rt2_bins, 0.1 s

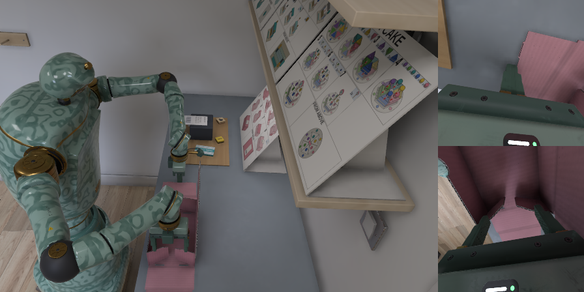R 486 -321 85, 0 -2 -100, 100 1 0, 87. L 481 55 12, 0 0 -100, 3 -100 0, 0. Base. Camera 584 -935 993, 4 78 -62, 100 0 6

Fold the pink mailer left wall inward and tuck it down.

0 128 128 128 128 128 128 53 128 128 130 128 128 128 255 128 128 128
